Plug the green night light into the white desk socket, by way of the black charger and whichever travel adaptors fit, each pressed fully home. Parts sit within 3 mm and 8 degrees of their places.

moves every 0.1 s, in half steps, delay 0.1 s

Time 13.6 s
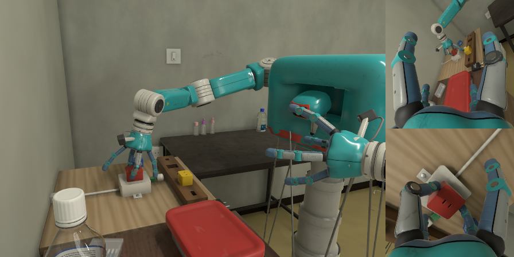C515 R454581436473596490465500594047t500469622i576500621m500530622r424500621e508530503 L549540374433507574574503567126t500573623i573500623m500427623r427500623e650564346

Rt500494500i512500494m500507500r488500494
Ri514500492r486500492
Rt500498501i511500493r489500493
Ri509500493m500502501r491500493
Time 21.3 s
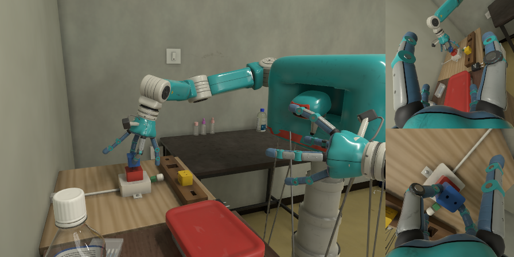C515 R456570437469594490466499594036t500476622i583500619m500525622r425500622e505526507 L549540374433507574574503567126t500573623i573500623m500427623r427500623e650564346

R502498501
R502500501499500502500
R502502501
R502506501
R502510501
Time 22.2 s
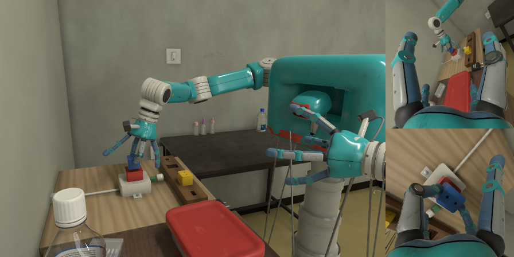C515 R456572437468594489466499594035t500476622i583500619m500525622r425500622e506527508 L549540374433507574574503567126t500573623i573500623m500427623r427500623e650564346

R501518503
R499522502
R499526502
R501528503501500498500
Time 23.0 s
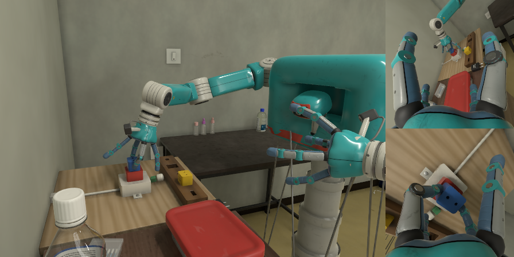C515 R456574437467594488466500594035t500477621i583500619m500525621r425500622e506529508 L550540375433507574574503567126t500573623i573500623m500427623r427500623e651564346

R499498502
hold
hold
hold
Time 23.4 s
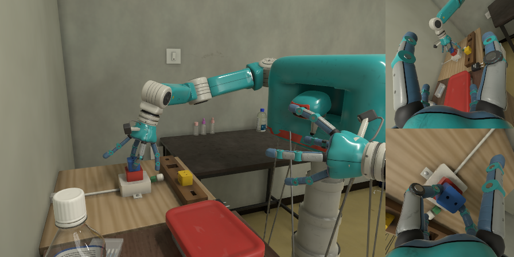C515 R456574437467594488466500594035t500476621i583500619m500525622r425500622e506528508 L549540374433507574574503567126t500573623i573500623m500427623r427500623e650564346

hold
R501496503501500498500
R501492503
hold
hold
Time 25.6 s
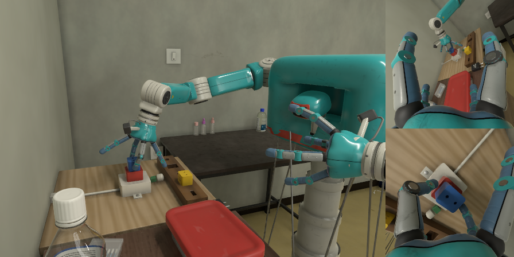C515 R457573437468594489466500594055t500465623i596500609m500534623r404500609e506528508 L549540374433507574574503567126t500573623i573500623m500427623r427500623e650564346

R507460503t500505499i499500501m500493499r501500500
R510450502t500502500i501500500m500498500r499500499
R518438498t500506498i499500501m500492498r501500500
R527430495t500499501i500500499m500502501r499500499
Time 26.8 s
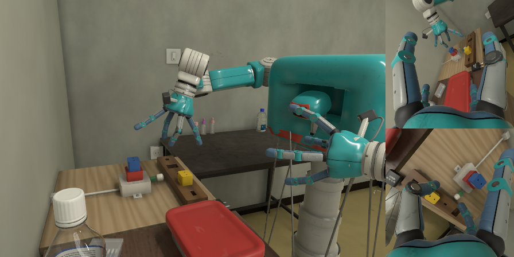C515 R485552425468594488464500593049t500469623i592500612m500531623r404500608e506521503 L549540374433507574574503567126t500573623i573500623m500427623r427500623e650564346

R580532462
R576538462500498500500
R573546465
R568552466
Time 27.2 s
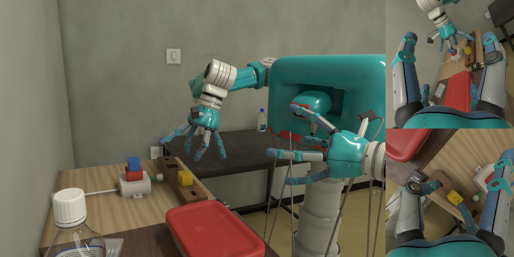C515 R504562416468594488463500593049t500469623i592500612m500531623r404500608e511526493 L549540374433507574574503567126t500573623i573500623m500427623r427500623e650564346

R561558469500498500500
R553562473e529540474
R540562479e527540480
R530560483e522534487
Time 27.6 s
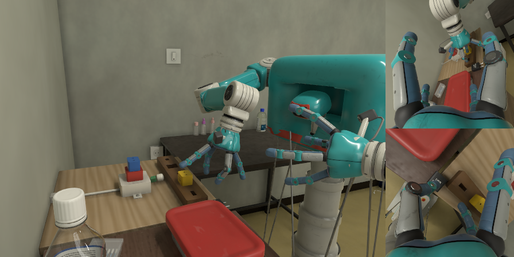C515 R515575410468594488462499593049t500469623i592500612m500531623r404500608e517534487 L549540374433507574574503567126t500573623i573500623m500427623r427500623e651564346

R519552490500498500500e515526493
R511542493e513526499
R505528498e508518501
R503516499
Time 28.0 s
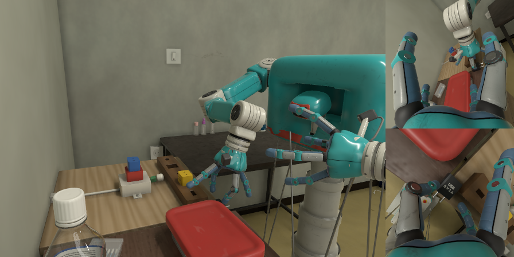C515 R518585408468594488461499592049t500469623i592500612m500531623r404500608e520538486 L549540374433507574574503567126t500573623i573500623m500427623r427500623e651564346

R500506500
hold
hold
hold
R500502500
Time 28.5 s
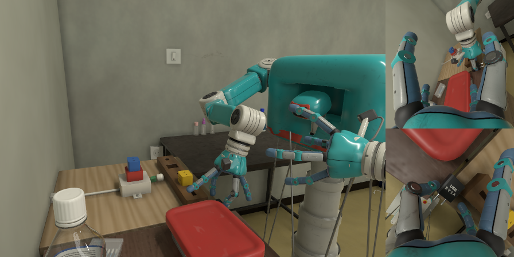C515 R518587408468594487461499592049t500469623i592500612m500531623r404500608e521539486 L549540374433507574574503567126t500573623i573500623m500427623r427500623e651564346

R499508497498498499500
R497514497
R496518499
R498516499
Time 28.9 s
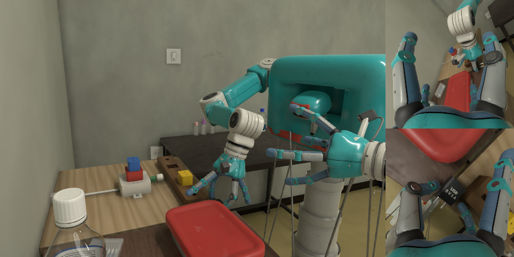C515 R517590408469594487461500592049t500469623i592500612m500531623r404500608e521541486 L549540374433507574574503567126t500573623i573500623m500427623r427500623e650564346

R500510500
R500504500
hold
hold
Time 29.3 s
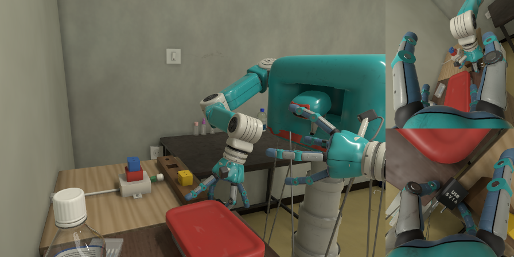C515 R516592407469594486460500592049t500469623i592500612m500531623r404500608e521541486 L549540374433507574574503567126t500573623i573500623m500427623r427500623e650564346

hold
Li501500500r499500500
Li507500497r493500497
Li514500492r486500492
Li515500491r485500491
hold
Li510500493r490500493
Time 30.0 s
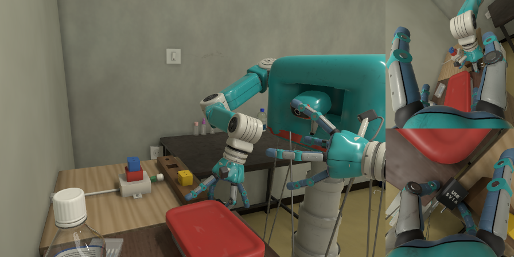C515 R516592407469594486460500592049t500469623i592500612m500531623r404500608e521541486 L549540374433507574574503567126t500573623i586500616m500427623r414500616e650564346

Li508500494r492500494
Li506500495r494500495
hold
Rt500509500m500492500
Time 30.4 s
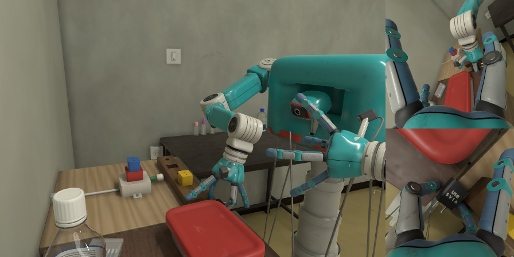C515 R516592407469594486460500592049t500469623i592500612m500531623r404500608e521541486 L549540374433507574574503567126t500573623i595500610m500427623r405500610e650564346

Rt500503499i504500497m500497499 Li501500499r499500499
Rt500506498i502500498m500491498r501500502
Rt500505500i503500497m500496500r499500500
Rt500503501
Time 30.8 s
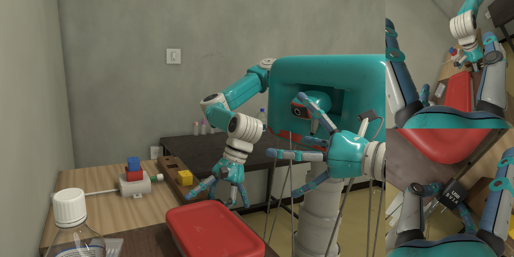C515 R516592407469594486460500592037t500475622i594500611m500525622r404500609e521541486 L549540374433507574574503567126t500573623i596500608m500427623r404500608e650564346

Rt500499500m500500501
Rt500502498i499500501m500493497r502500501
Rt500507497i496500504m500487495r504500503
R502492501t500509496i495500504m500487494r506500505
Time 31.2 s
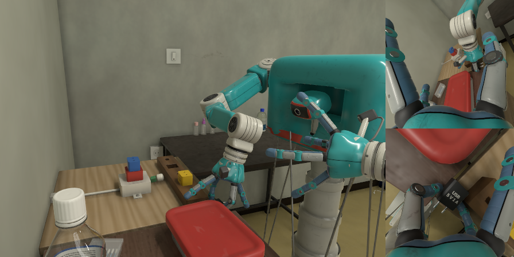C515 R516592407469594486460500592035t500475622i595500609m500523622r406500610e521541486 L549540374433507574574503567126t500573623i596500608m500427623r404500608e650564346

R501484503t500510496i495500504m500488495r505500504
R496464505i495500504r504500503 L499498502497500501500
R490442509i494500504r503500502 L496498505495498502500
R482426515497500501500 L484502513485494505500
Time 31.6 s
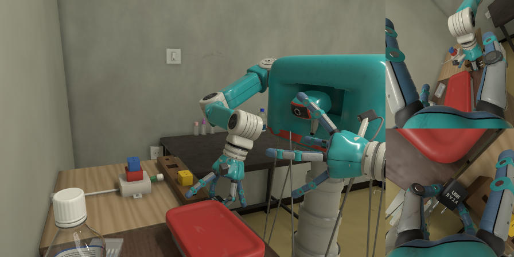C515 R516588408469594487460500592033t500476622i590500614m500523622r413500616e520540486 L549540374433507574574504567126t500573623i596500608m500427623r404500608e650564346

R474422524497498503500i494500504 L465506525473488509500
R467424532493494506500i494500503 L446510535466486511500
R460428538491492507500 L435514544463486512500
R454430543488492508500i495500502m500488496r499500499e466482558 L429514548464486510500
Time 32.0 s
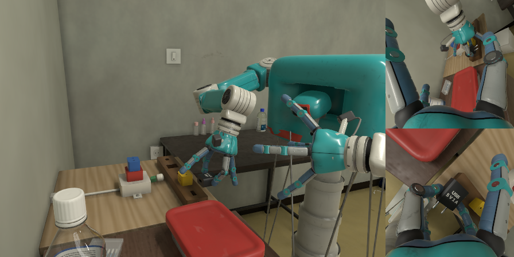C515 R511572412467593483458502591033t500476622i583500618m500523622r417500619e514532492 L541542379427516567568520570126t500573623i596500608m500427623r404500608e646563345

R449432545488490510500i495500503 L428514550465488508500
R446438548487490512500 L428514550465488508500
R444442552487490512500 L426516549463490508500e421500517
R444446552487490512500 L425516551464490506500e414504530
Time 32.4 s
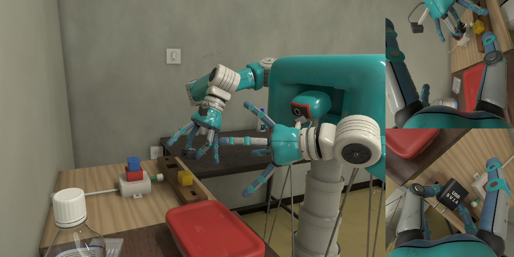C515 R498557423461587470451507587033t500476622i577500622m500523622r420500620e505527510 L523547391419527553559546567126t500573623i596500608m500427623r404500608e628560345

R442450553487490512500 L427516554464490504500e414502536
R442456553486490514500 L427516552463492503500e415498539
R439462554486488514500t500509497i501500499m500487495 L430514551463492503500e416496543
R442474553486488514500 L432514551463492501500e419490546
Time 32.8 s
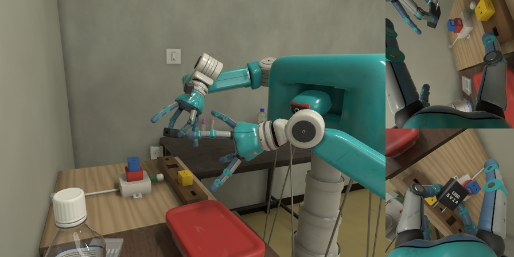C515 R486548433456580460444511582033t500476622i576500622m500523622r420500621e502525523 L509550400416536541554562556126t500573623i596500608m500427623r404500608e614560351

R448488547484490515500 L435512553462494499500e420482547
R463500535486492514500i499500500 L440510552464496499500e427478547
R479508522492494510500 L448508549468496499500e438480547
R490508509496496505500 L459506542477496498500
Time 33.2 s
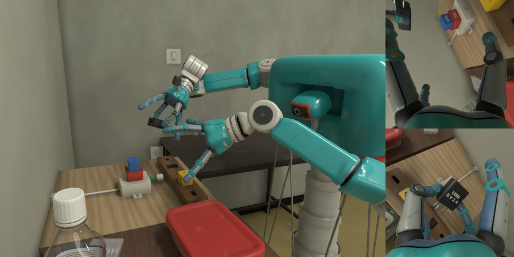C515 R475545442451570448437513576033t500476622i576500621m500523622r420500621e503527539 L494554411414545526552576539126t500573623i596500608m500427623r404500608e597557361

R499502504 L467504537487498500500
L476504530
L486500520
L493498512
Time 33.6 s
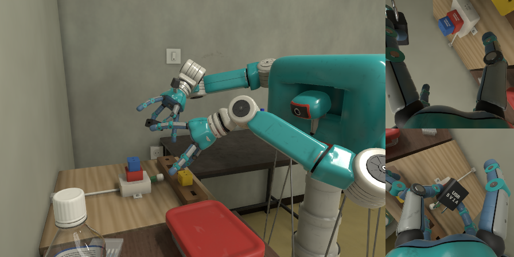C515 R473546444451568446435513575033t500476622i575500622m500523622r420500621e504528542 L486556419414548519551580531126t500573623i596500608m500427623r404500608e588554369

L498498506
hold
hold
hold
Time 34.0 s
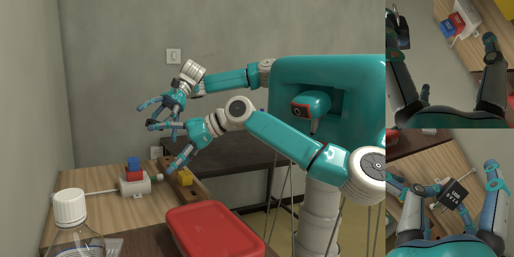C515 R473546444451569446435513575033t500476622i575500622m500523622r420500621e504528542 L485556420414548519551580532126t500573623i596500608m500427623r404500608e587553371

hold
L504494501
hold
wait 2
L493498506
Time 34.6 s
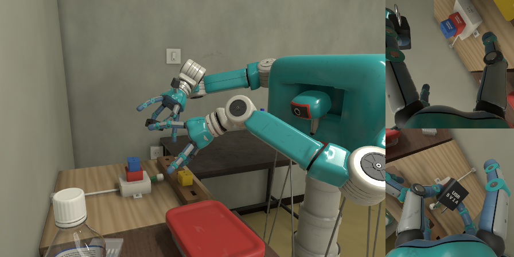C515 R473546443451569446435513575033t500476622i575500622m500523622r420500621e504528542 L485556420414548519551580532126t500573623i596500608m500427623r404500608e587553371

L486500514
L481502523
L476502525
L474502529
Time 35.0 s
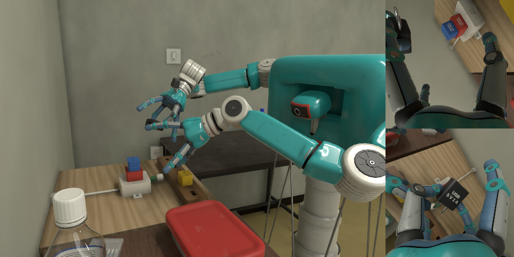C515 R473546443451569446435513575033t500476622i575500622m500523622r420500621e504528542 L482556423414548519552580532126t500573623i596500608m500427623r404500608e584553373

L477504528
L483508522
L487512512
L489518500e499508515
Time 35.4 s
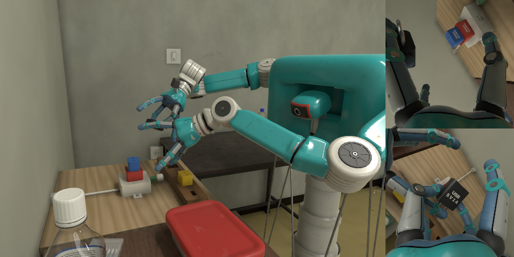C515 R473546444451569446435513575033t500476622i575500622m500523622r420500621e504528542 L477558428414548519551580531126t500573623i596500608m500427623r404500608e581551379

L492520493
L492520488i499500501
L489516485
L487510484
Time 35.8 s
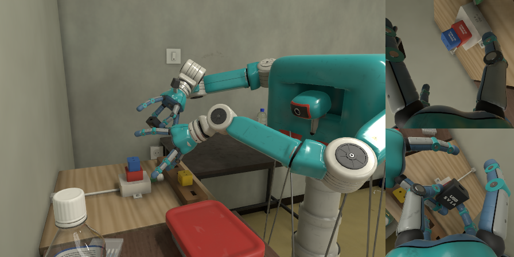C515 R473546443451569446435513575033t500476622i575500622m500523623r420500621e504528542 L474563427414548519551580532126t500573623i597500607m500427623r404500608e581552380

L485506482i498500502
L487502484
L493500489
L506496489
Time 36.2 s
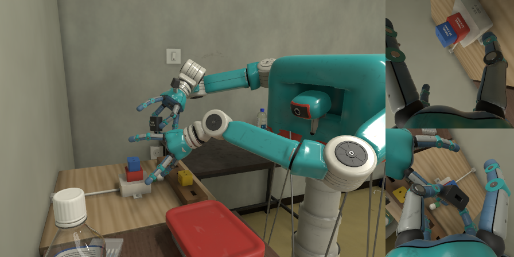C515 R473546443451569446435513575033t500476622i575500622m500523623r420500621e504528542 L471565424414548519551580531126t500573623i597500608m500427623r404500608e580551380

L520494482
L532492471
L539490463
L537490465e529514464
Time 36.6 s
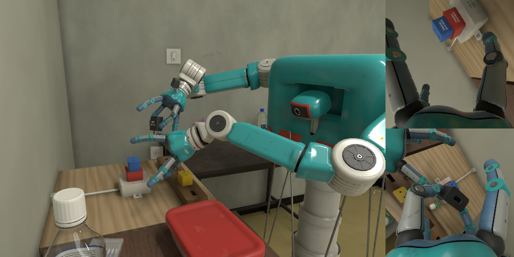C515 R473546443451568446435513575033t500476622i575500622m500523623r420500621e504528542 L474564420414548519551580531126t500573623i596500609m500427623r404500608e583552376

L528492472e522512474
L516494487i501500499
L506496496
hold
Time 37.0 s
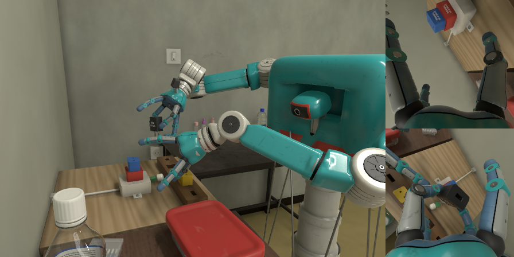C515 R473546443451569446435513575033t500476622i575500622m500523623r420500620e504528542 L480563414414548519551580532126t500573623i595500609m500427623r404500608e588554369

hold
R496500499499502502500t500512495i501500500m500483492r495500497 L506492496501496498500
R489504496501508503500t500519490i503500499m500473485r494500496 L511484489506492496500
R476512489506516502500t500523487i501500499m500468479r495500497 L517466478512484492500
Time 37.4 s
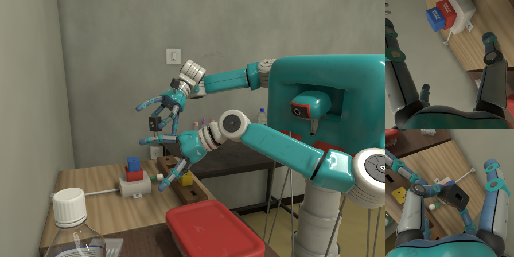C515 R473547443450568447436512576033t500477622i576500622m500523622r418500620e504528542 L481563413414548518552579533126t500573623i596500608m500427623r404500608e588554369

R464518482509524503500t500524487m500467479r498500498 L520448469518478487500
R456526481511526504500i499500500 L517428466521474484500
R455528483509524504500 L512416468521470484500e476466502
R461528485507522503500i499500501r504500502 L508406473523468485500e469458510
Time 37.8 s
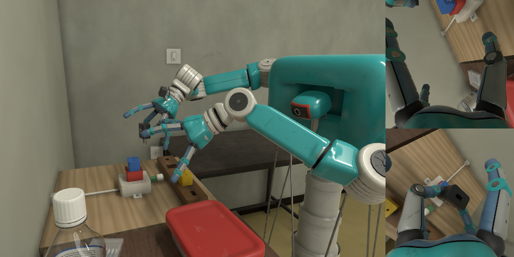C515 R464552440441570461450506586032t500478622i576500621m500523622r416500618e503529533 L484551406417555511552568552126t500573623i596500608m500427623r404500608e587551367

R468526488507520505500r506500503 L506408479522468487500e463450512
R478524490505518504500 L504416482519468488500e465442508
R485518494503514503500r505500502 L501430485517470489500e472438500
R493512497503508503500 L502450490514478492500e481452499
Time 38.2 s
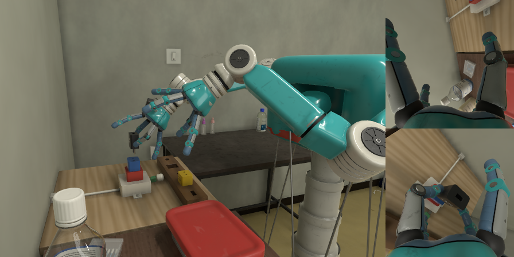C515 R457559438434570474463500593032t500478622i575500622m500523622r422500621e504530522 L485531400422563499541552575126t500573623i596500608m500427623r404500608e578537369

R499506497501506503500 L502470494508486495500
hold
R502498501500500500500 L502494501500498500500
L502498501
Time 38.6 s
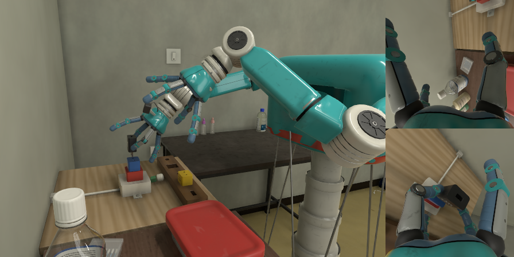C515 R456560437433570476466499594032t500478622i575500622m500523622r424500621e504531521 L485528399424565497537548579126t500573623i596500608m500427623r404500608e577533369

hold
L502498501500500500500
R504498501503500499500
R506500502504502495500
R506504502503502497500
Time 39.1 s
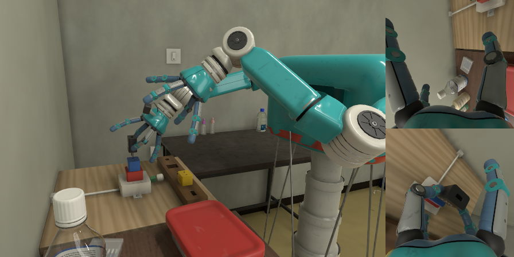C515 R457560437433571477466498594032t500478622i575500622m500523622r424500621e504531521 L485528399424565496537548579126t500573623i596500608m500427623r404500608e577533369

R504506501
R502510501 L501496503
R502508501
R502504501
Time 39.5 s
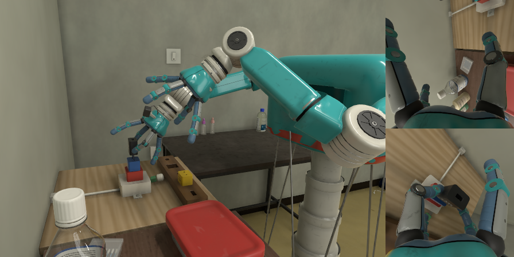C515 R457563437434572478467498594032t500478622i575500622m500523622r424500621e504531520 L485528399424565496537548579126t500573623i596500608m500427623r404500608e577533369

hold
hold
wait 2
R502500501499500497500
R502504501
